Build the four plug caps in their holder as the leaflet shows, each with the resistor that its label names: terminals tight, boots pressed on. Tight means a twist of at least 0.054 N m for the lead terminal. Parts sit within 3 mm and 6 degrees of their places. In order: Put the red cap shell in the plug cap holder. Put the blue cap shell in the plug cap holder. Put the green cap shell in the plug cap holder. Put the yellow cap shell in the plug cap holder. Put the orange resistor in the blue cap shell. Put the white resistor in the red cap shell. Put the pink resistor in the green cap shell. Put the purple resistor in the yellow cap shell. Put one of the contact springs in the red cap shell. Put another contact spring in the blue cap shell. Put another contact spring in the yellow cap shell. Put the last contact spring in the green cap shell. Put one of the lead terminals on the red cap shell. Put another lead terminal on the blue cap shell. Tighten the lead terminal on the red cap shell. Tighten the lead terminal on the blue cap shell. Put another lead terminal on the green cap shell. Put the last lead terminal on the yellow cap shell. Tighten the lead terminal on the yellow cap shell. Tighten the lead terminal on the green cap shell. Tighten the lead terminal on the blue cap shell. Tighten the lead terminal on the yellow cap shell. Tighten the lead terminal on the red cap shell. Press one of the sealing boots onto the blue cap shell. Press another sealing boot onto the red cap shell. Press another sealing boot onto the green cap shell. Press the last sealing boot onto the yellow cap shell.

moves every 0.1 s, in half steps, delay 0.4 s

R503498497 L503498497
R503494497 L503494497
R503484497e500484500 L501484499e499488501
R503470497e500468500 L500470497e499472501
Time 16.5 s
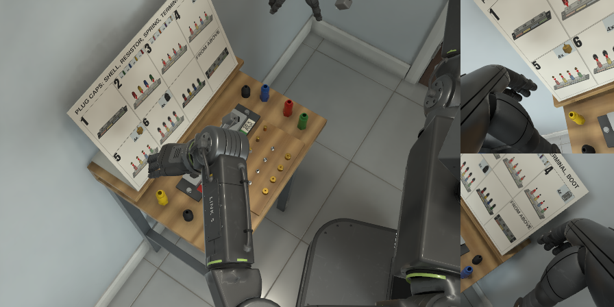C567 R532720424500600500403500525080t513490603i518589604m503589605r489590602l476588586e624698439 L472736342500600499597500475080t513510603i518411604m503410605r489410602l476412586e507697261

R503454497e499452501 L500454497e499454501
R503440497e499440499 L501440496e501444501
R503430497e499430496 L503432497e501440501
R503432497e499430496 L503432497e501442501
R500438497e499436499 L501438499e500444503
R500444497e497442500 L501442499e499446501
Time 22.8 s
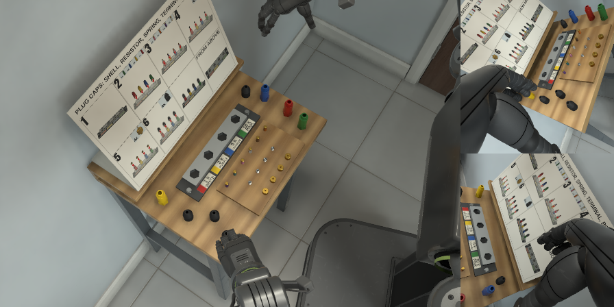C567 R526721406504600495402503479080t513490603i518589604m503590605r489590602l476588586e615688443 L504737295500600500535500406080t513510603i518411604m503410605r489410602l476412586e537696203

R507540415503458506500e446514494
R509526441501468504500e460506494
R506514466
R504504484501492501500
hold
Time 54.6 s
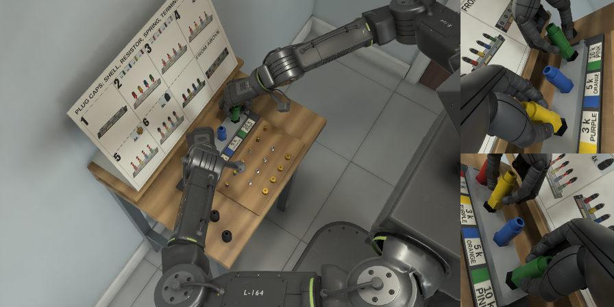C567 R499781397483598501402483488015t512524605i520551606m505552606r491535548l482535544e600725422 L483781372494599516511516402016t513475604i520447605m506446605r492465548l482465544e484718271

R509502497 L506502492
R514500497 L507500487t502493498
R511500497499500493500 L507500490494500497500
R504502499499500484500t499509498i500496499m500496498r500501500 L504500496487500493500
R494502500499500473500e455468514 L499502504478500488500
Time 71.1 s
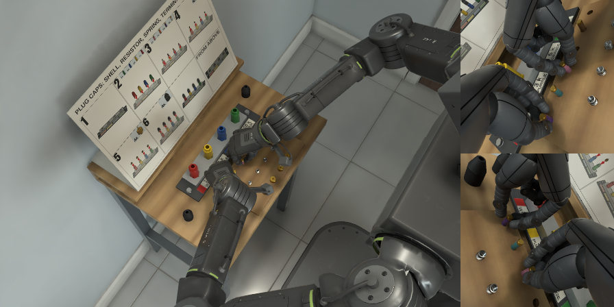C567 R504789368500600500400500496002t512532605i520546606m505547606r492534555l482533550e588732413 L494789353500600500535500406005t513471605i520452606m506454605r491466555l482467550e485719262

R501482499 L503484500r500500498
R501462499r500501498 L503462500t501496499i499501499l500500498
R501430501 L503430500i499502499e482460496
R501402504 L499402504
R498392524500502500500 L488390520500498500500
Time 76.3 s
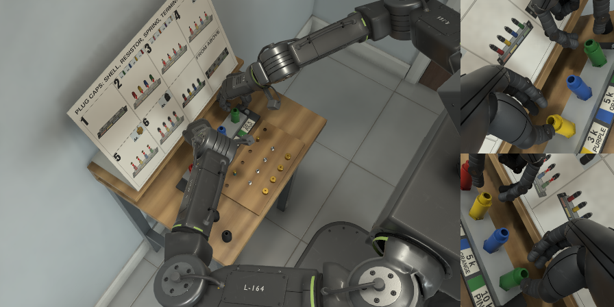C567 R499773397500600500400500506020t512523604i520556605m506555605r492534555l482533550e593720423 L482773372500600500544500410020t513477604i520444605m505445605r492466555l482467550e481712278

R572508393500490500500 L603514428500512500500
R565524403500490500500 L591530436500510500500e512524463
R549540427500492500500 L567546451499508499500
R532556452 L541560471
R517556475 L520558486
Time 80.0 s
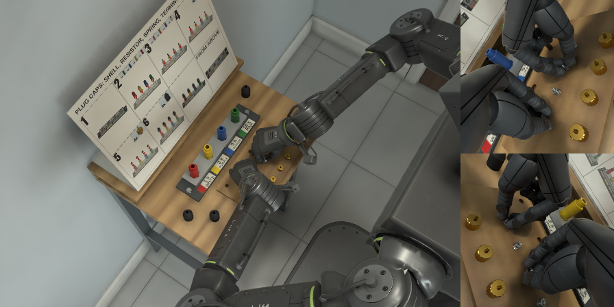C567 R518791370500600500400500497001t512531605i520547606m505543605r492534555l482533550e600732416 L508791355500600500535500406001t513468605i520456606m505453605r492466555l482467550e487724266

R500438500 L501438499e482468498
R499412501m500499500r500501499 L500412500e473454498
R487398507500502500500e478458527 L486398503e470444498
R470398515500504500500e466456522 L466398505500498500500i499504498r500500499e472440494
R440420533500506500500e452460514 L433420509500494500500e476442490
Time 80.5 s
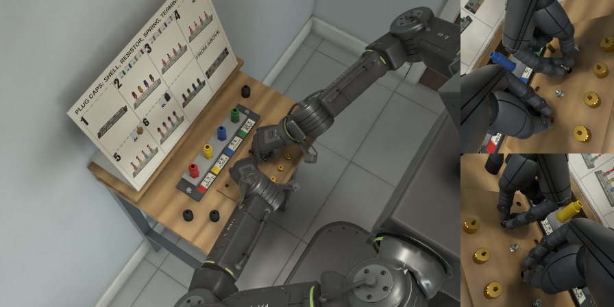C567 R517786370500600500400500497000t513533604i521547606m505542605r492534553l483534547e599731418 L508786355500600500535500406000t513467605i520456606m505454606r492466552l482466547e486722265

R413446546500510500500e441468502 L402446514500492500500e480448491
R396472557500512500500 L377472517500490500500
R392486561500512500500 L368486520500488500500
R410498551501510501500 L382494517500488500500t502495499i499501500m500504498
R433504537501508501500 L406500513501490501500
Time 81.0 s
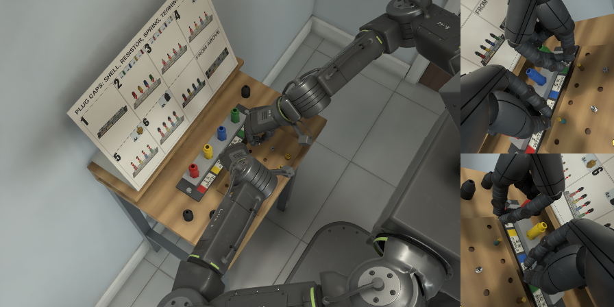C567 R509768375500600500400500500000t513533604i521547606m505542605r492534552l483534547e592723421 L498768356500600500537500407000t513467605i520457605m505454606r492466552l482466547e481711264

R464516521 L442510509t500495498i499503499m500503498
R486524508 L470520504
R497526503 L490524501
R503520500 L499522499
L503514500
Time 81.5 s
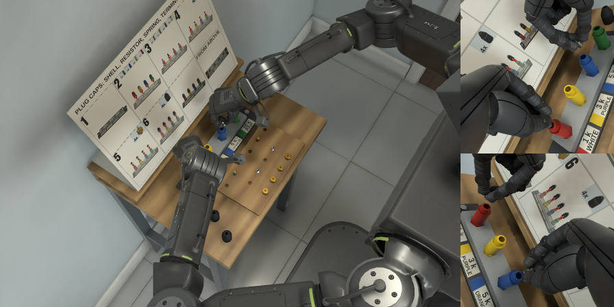C567 R491768384501600500400501507000t513533604i521547606m505542605r492534552l483534547e581721418 L475767360500600500543500410000t514466605i520456606m505454606r492466552l482466547e479706265

R501504499
hold
L501500499
hold
hold
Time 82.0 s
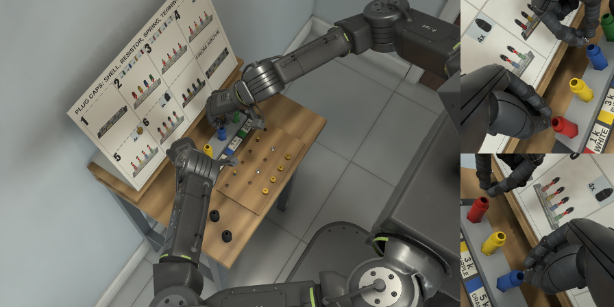C567 R491772385500600500400500507000t513533604i521547606m505542605r492534552l483534547e581722417 L474771360500600500544500410000t513467604i520457605m505454605r492466552l482466547e480709265

R507504502501500521500 L504506496520500509500
R513510502502500542500 L506512492538500519500
R517514500503500558500 L509516489552500525500
R518514496503500558500 L510514487552500525500
R514512497504500541500 L509512489538500519500
R509512497503500523500 L506512492521500510500
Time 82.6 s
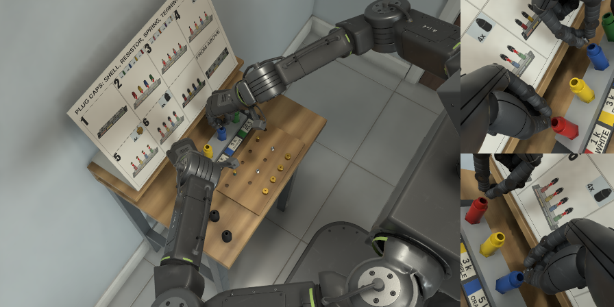C567 R490772385491600501401491507000t513533604i521547606m505542605r492534552l483534547e585725417 L473772360495600509544510411000t513467604i520457605m505454605r492466552l482466547e481711262

R506508500 Le507510490
R506504500 L501504496
R510502499500500500500e503494506 L504500493500500500500
R511500497499500496500e497488508 L506500492494500497500
R504498499499500482500e474476514 L504498496483500491500
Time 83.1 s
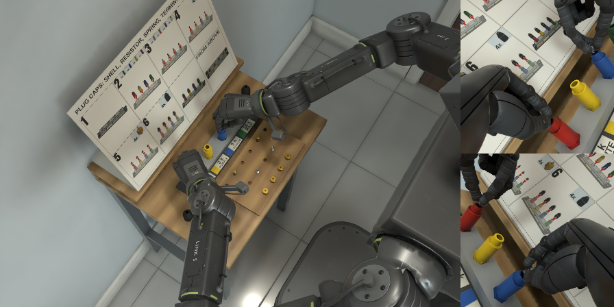C567 R492775385465594503407465507000t513533604i521547606m505542605r492534552l483534547e597733415 L474775359484593532541536416000t513466604i520457605m505454605r492466552l482466547e488722252

R497498500496500467500 L500498503472500485500
R487498501498500458500 L496498510462500481500
R486500500496500453500 L494500514458500480500
R487498501498500460500 L496500513462500484500
R492498500498498469500 L498498510470502487500
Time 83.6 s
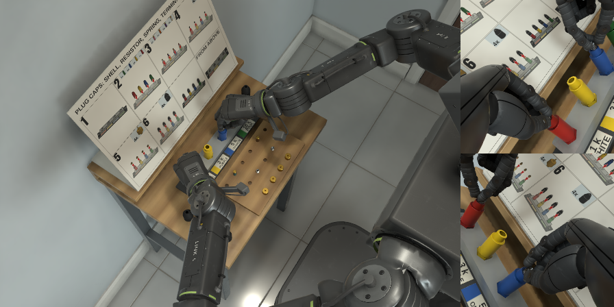C567 R493775385472596502404472507000t513533604i521547606m505542605r492534552l483534547e594730417 L475775358488596525542528414000t513466604i520457605m505454605r492466552l482466547e486718254

R496498499499498482500
L501498501490500496500
L501498501
hold
hold
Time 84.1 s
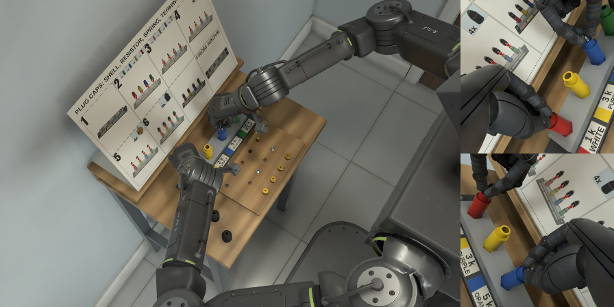C567 R491776385498600500400498507000t513533604i521547606m505542605r492534552l483534547e583724417 L474776359499600502544502410000t513466604i520458605m505454605r492466552l482466547e480710265

hold
Rt501502500i499498499 Lt500497499i499501500m500502499
Rt501500500i500499500 Lt500503500i500495501m500497500r500500502l500500501
Rt500499500i500501500m500501500 Lt500509500i500489500m500493500r500501502l500501502
Rt500498500i500502500m500502500 Lt500510500i501488500m500492500r500501503l500501503
Rt500498500i500502500m500503500 Li501488500m500493500r500500502
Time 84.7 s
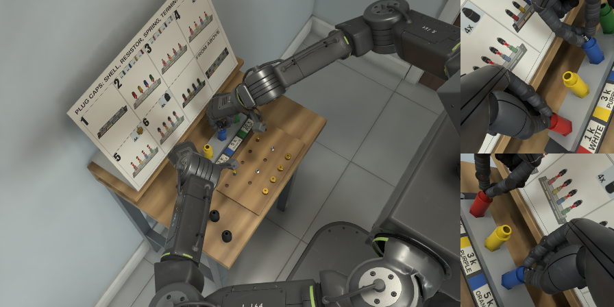C567 R491776385500600500400500507000t513533604i521547606m505542605r492534552l483534547e582723417 L474776360500600500544500410000t513466604i520458605m505454605r492466552l482466547e480709266

Rt500497500i500503500m500504500 Li499492499m500495499
Rt500492500i500507500m500512501r500500501l500500501 Li499498500m500499500r500500501
Rt500493500r500500502 Li499501500
Rm500508500 Li500502500
Ri499501500r500500502l500500501
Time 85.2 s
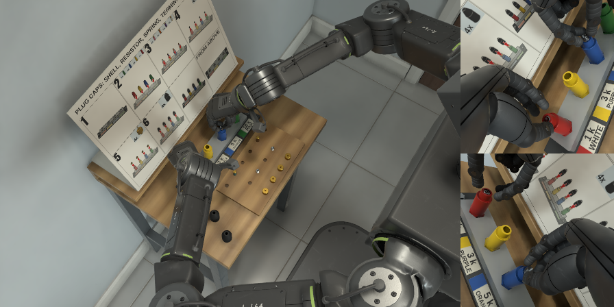C567 R491776385499600500400500507003t513530604i521549606m505544605r492534552l483534547e582723417 L474776360500600500544500410019t513476604i521444606m505444605r492466555l482467550e480709266

Li500501500
Rl500500501
R501492499 L501494499
R501482499l500499501 L501486499
R507474499 L507480499
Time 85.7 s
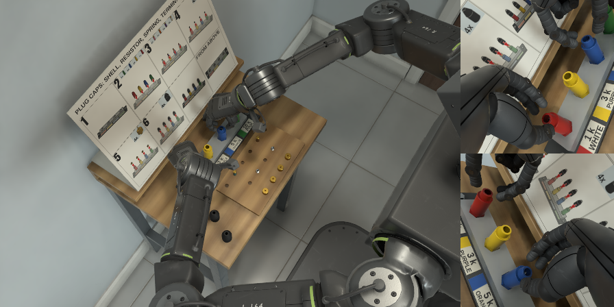C567 R491776385499600500400499507019t513523604i520556606m505555605r492534555l482534549e582723417 L474776360500600500544500410020t513477604i520444605m505444605r492467555l482467550e480709266

R516474496 L516480499500502500500
R538480491500496500500 L541484502500504500500
R571488484500494500500e546492525 L573490504500506500500
R605498476499490499500 L607496507500508500500e505516517
R629504469499488499500 L634498509500510500500e508524526
R631516468499488499500 L643504509500510500500e512532536
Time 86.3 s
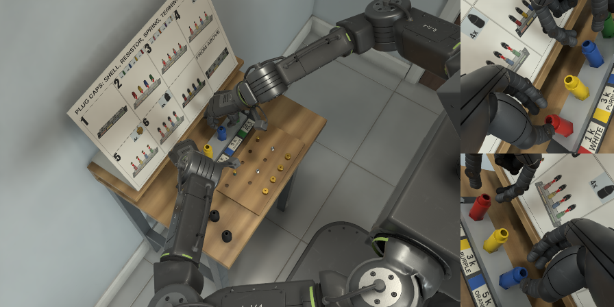C567 R493772384499600500400499506020t513523604i520556606m505555605r492534555l482533550e584722418 L476773360500600500543500410020t513477604i520444605m505444605r492467555l482467550e480708266

R615534472500490500500 L640514509500510500500
R582552478499492499500 L617532506500510500500
R548562486 L582550504
R521556493 L548556501
R509538497 L521548499
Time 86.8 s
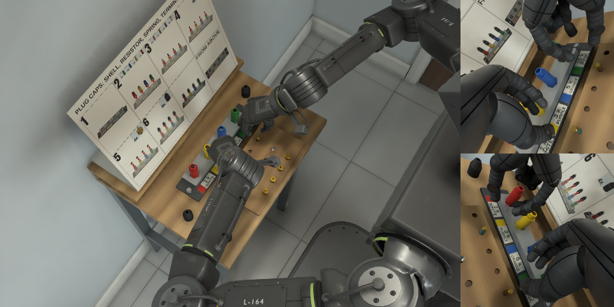C567 R517774379499600500400499499020t513523604i520556606m505555605r492534555l482533550e601722424 L502773362500600500537500407020t513477604i520444605m505444605r492467555l482467550e482714271

R503518497 L510532499
R503506497 L503516497
hold
hold
hold
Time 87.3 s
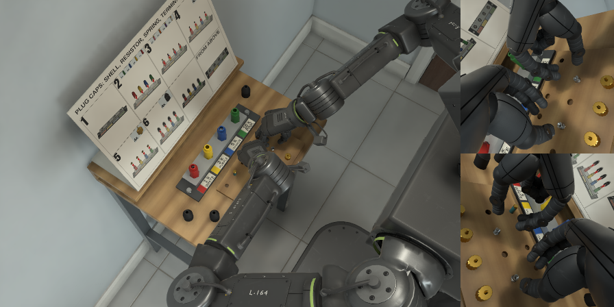C567 R522784378500600499400500497020t513523604i520556606m505555605r492534555l482533550e606725422 L513783362500600500535500406020t513477604i520444605m505444605r492467555l482467550e486722275

R499512499503500500500 L501512499500502497500
R499524499503498500500 L501524499
R500530497 L501532499
R501530499 L500530497e506508503
R501524499 L501524499
R501520499 L501518499
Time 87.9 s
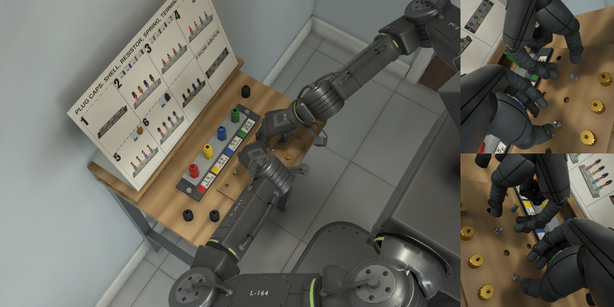C567 R522785377500600500400500497020t513523604i520556606m505555605r492534555l482533550e606726422 L513785362500600500534500406020t513477604i520444605m505444605r492467555l482467550e487723274

L501512499
hold
hold
hold
hold
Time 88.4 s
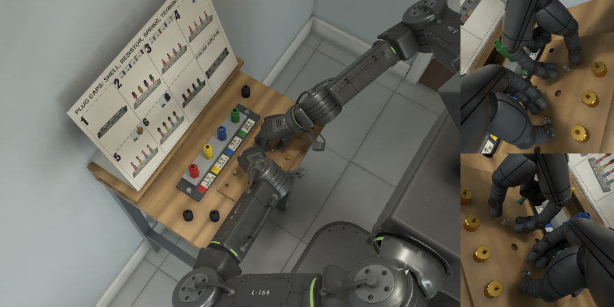C567 R522791377500600500400500496020t513523604i520556606m505555605r492534555l482533550e606728420 L513790362501600500534500406020t513477604i520444605m505444605r492467555l482467550e488725275

hold
hold
hold
L500500497
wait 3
Rt500505500i500493499m500495500 Lt500496500i500505500m500505500
hold
Rt500505500i500494500m500495500 Li500505500m500505500
Rt500505500i500496500m500495500 Lt500497500i500506500m500505500
Rt500504500i500495500m500495500 Lt499497500i500505500m500505500
Rt500505500i500494500m500495500 Li500506500m500505500
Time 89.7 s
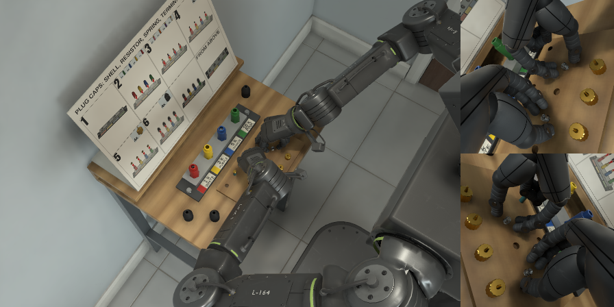C567 R522791377500600500400500496012t513526605i520551605m505552605r492534555l482533550e606728420 L513791362501600500534500406014t513474604i520448605m505448605r492467555l482467550e488725275

Rt500505500i500495500m500495500 L501500499t500497501i500506500m500505500
Rt500502499i500499499m500499499 Lt500496501m500505500
Rt500504498i499499499m500499499r500500499l500500499 Lt500499500m500501500
Rr500500498l500500498 Lt500496498i499503499m500501499r500499499l501500499
Rt500506498i499497499m500497499 Lr500500498l501500498
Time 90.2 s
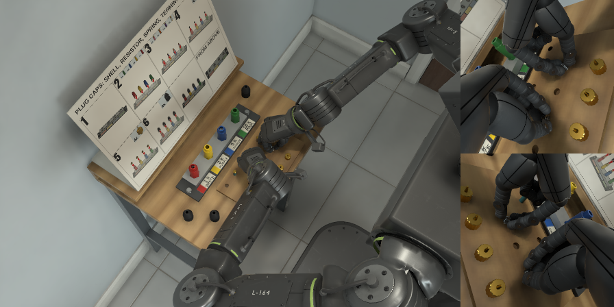C567 R522791377500600500400500496001t513531605i520545606m505545606r492534555l482533550e606728420 L512791362501600500534500406003t512471604i520455606m505454606r492467555l482467550e488725275

Rt500505499i500496499r500500498 Lt501493498i499505498m500505498r500500498
Lm500505499r500500498
hold
R501492499 L501492499i499503499r500499498l500499499
R501478499 L501480499
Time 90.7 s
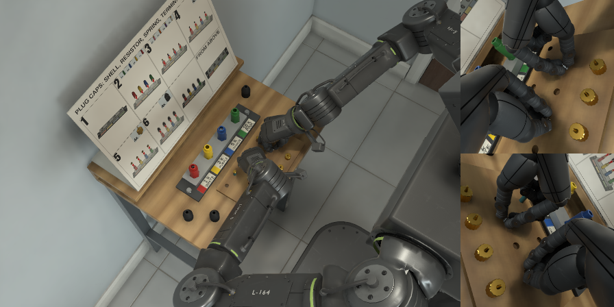C567 R522791377500600500400500496001t513532604i520544606m505545605r492534553l482533548e606728420 L513791362501600500534500406000t512470604i520457606m505456605r492466554l483467548e488725275

R501454499 L501456499
R500426497 L501426499
R496406501e488460525 L493404501e473452501
R486396511500502500500 L482396504500498500500e470442504
R466408528500506500500 L457408514500496500500
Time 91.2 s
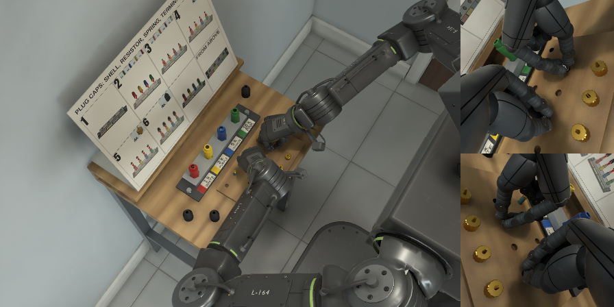C567 R522788378500600500400500496000t513532605i521544605m505545605r492534552l482533548e606727421 L513788362501600500534500406000t513469605i521458606m506457606r492465552l482466547e487724274

R441430549500508500500 L426430525500492500500
R420456567500510500500 L399458534500490500500
R406478578500512500500 L381478538500488500500
R410490574500512500500 L385492537500488500500
R426498561500510500500 L402498531501490501500e494480520
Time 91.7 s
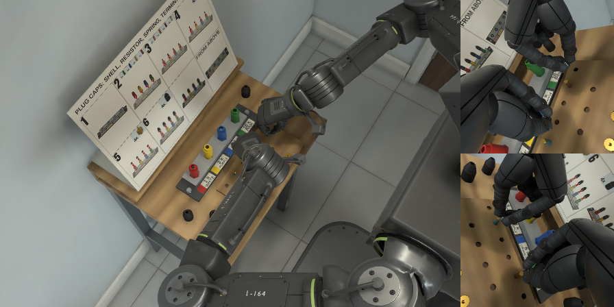C567 R517769382500600501400500499000t513532605i521544605m505545605r492534552l482533548e602719426 L506770364501600500536500407000t513469605i521458606m506457606r492465552l482466547e482714274

R451506542 L432506522501492501500
R476518524501504501500 L462516512
R490524510 L484524504
R499524501 L496524499
R501518499t501505499m500497499l500501499 L500518497
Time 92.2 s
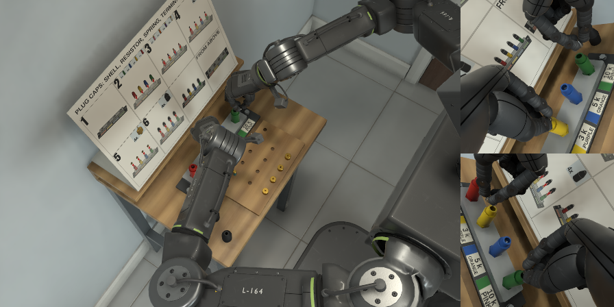C567 R500767396501600500400501506000t513532605i521544605m505545605r492534552l482533548e593717425 L484768372501600500543499410000t513469605i521458606m506457606r492465552l482466547e480709277

R501510499 L501510499
R501504499
hold
hold
hold
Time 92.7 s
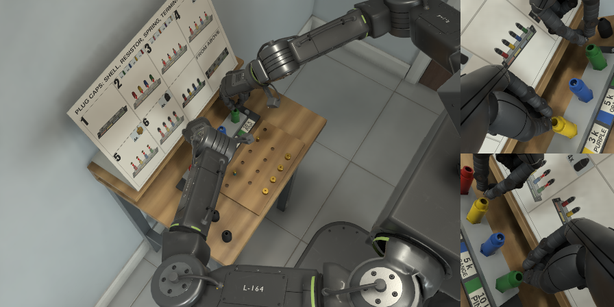C567 R499771397500600500400500507000t513532605i521544605m505545605r492534552l482534547e592719424 L482772372501600500544500410000t513469605i521458606m506457606r492465552l482466547e481711278

R507504499501500521500 L501502496518500510500
R510510499502500542500 L502506493538500519500
R516514499503500558500 L506510489552500525500
R517514495503500558500 L509512486552500525500
R514514495504500541500e557540481 L509512489538500519500
R509512497503500523500 L504510493
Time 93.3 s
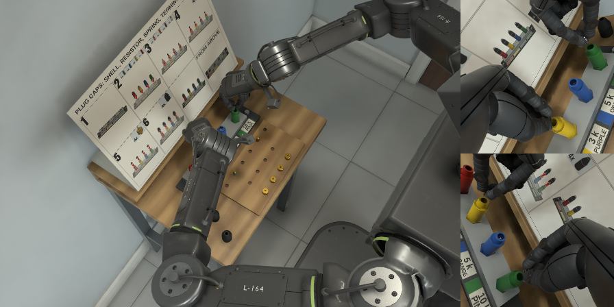C567 R499772397494600501400494507000t513532605i521544606m505545606r492534552l482534547e596721423 L482772372498600505544505410000t513469605i521458606m506457606r492465552l482466547e482713275

R504508499 L501508496
R506506500 L503504494
R510502499500500500500 L504500493500500500500
R511500497500500494500 L506500492496500499500
R504498499499500482500 L504500496483500491500
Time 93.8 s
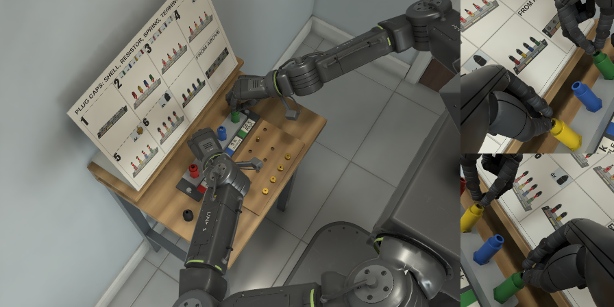C567 R500774397465594503407465506000t513532605i521544606m505545605r492534552l482534547e607728421 L482774372485594531541535416000t513469605i521458606m506457606r492465552l482466547e487724265

R496498499498500469500 L500498503472500485500
R489498500498500458500 L496500510462500481500
R486500500496500453500 L494500514458500480500e471440570
R486500500496500459500 L496500513463502483500e478446566
R490498498496498467500 L496498510470502487500
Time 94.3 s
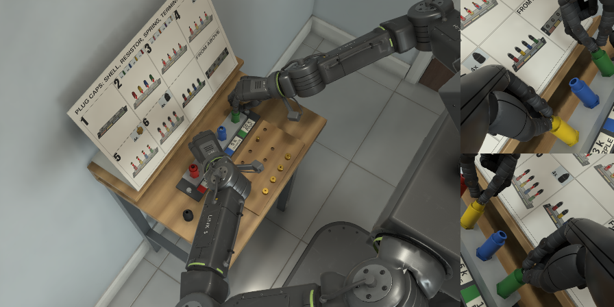C567 R501775397470595503405470507000t513532605i521544606m505545605r492534552l482534547e605726422 L483775371487595527542530414000t513469605i521458606m506457606r492465552l482466547e486721267

L499496504483500491500
R500498497502500490500
L501498499
R500498497501500499500
hold
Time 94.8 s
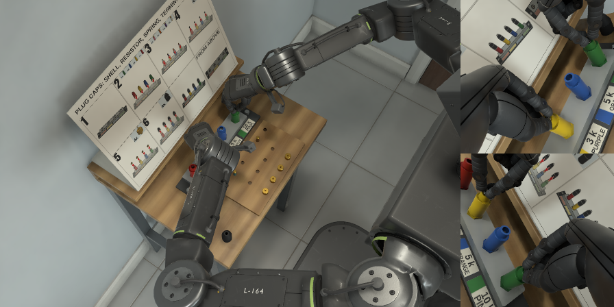C567 R499776397497600500400497507000t513532605i521544606m505545605r492534552l482534547e593719423 L482776372499600502543502410000t513469605i521458606m506457606r492465552l482466547e481712278

hold
hold
Rt500503498i499499499m500499499 Lt500496499i499503499m500501499
Rt499497499i500505500m500505500r500500501l500500501 Lt500502500i500496501m500494500r500500502l500500501
Rt499491500i500510500m500511500r500500502 Lt500508500i500490500m500487500r500501503
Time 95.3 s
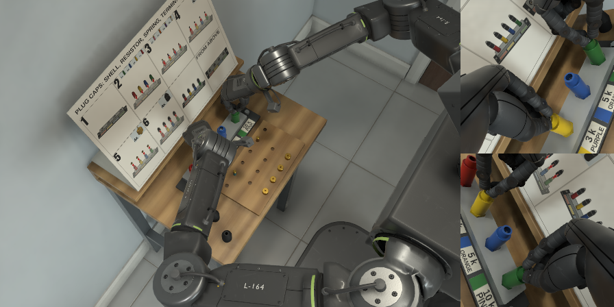C567 R499776397500600501400500507000t513532605i521544606m505545605r492534552l482534547e592719423 L482776372501600500544500410000t513469605i521458606m506457606r492465552l482466547e481711279

Rt499489500i499511500m500512500l500500501 Lt500510500i500488500m500486500l500500501
Ri499510500m500509500r500500502l501499503 Li500487500l500500501
Rt500495500m500504500l501499502 Li499492500r500500501l500500501
hold
hold
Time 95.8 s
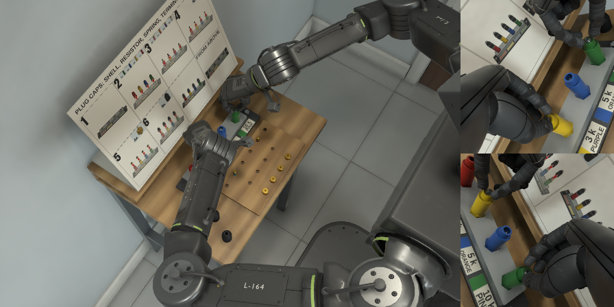C567 R499776397500600501400500507015t512525604i520552605m505554605r492534554l482534548e592719423 L482776372501600500544500410014t513475605i521450606m506446606r492466554l482466548e481711279

Ll500501501
hold
R501492499 L501492499
R501482499 L501480499
R507476493 L509472494
R517476480500498500500 L521472485499502501500
R537482455500496500500 L547478468499504501500
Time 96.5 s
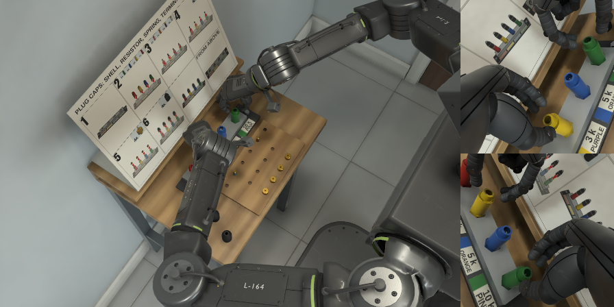C567 R499775397500600501400500507025t512520604i520558605m505558605r492534555l482533550e592719423 L482775372501600500544500410025t513480605i520442606m506442606r492466555l482467550e481711279

R560490427500494500500e524504505 L578488446500506500500
R580494402500492500500 L606494428500510500500
R593498387497490500500 L621498415500510500500e506516449
R596506384497490500500 L623508414499510499500e509522455
R592516388499490499500 L617524419499510499500e515530463
